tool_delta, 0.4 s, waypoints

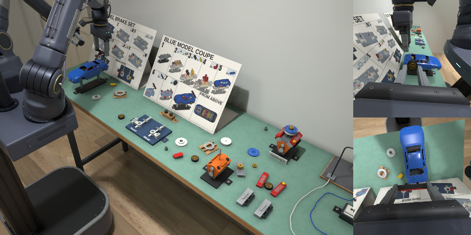R -358 638 1336, -8 99 -9, -70 1 72, 75. L -489 634 1423, 68 34 -64, -69 0 -73, 27. Base. Camera 807, 0 62 79, 100 -1 0

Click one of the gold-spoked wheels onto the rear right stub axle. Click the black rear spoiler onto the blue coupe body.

R498520525500500494489 L499500494501510499489 B500499500
